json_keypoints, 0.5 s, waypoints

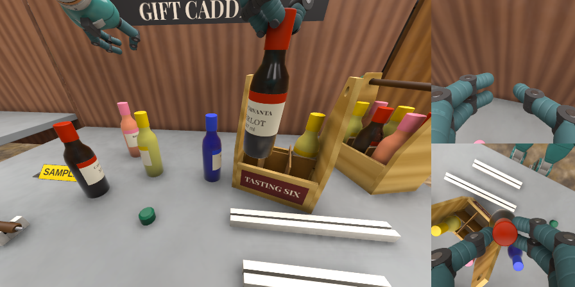R 408 -65 333, -19 -8 -98, -41 91 1, 17, tips 0 -17 145, 12 18 146, -12 17 147. L 659 262 332, 91 9 -40, 10 -99 0, 22, tips 0 20 145, 12 -19 147, -12 -19 146. Base. Head 2 29. Camera 199 2 285, 88 2 -48, 3 -100 0
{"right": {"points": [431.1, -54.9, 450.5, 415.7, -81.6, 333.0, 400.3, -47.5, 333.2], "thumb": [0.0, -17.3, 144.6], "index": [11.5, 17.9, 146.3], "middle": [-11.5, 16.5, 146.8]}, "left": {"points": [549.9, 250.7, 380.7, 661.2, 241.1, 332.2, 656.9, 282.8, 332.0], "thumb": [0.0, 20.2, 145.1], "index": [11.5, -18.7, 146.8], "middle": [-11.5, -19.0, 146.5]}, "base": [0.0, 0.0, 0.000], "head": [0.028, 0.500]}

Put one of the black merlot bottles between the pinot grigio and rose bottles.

{"right": {"points": [523.2, -97.7, 454.0, 509.0, -137.8, 341.2, 490.2, -124.9, 341.3], "thumb": [0.0, 6.6, 133.6], "index": [11.5, -1.7, 138.3], "middle": [-11.5, -4.4, 137.6]}, "left": {"points": [549.7, 251.0, 380.0, 661.0, 241.5, 331.4, 656.7, 283.0, 331.3], "thumb": [0.0, 19.9, 145.0], "index": [11.5, -19.3, 146.7], "middle": [-11.5, -19.2, 146.4]}, "head": [0.026, 0.500]}
